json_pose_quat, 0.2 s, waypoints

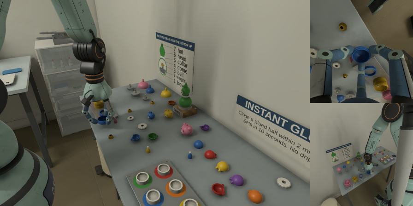R 248 153 842, 0 0 -100, -42 91 0, 38, tips 0 -28 146, 23 13 146, -23 13 146. Base. Camera 145 -501 1239, 38 79 -47, 89 -45 -4
{"arm": {"position": [0.248, 0.153, 0.842], "rotation": [0.000, -0.216, 0.976, -0.002], "gripper": 0.038, "thumb": [0.000, -0.028, 0.146], "index": [0.023, 0.013, 0.146], "middle": [-0.023, 0.013, 0.146]}, "base": [0.000, 0.000, 0.000]}

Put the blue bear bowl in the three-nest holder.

{"arm": {"position": [0.269, 0.227, 0.872], "rotation": [-0.003, -0.212, 0.977, -0.002], "gripper": 0.024, "thumb": [0.000, -0.019, 0.143], "index": [0.010, 0.006, 0.140], "middle": [-0.012, 0.006, 0.141]}}
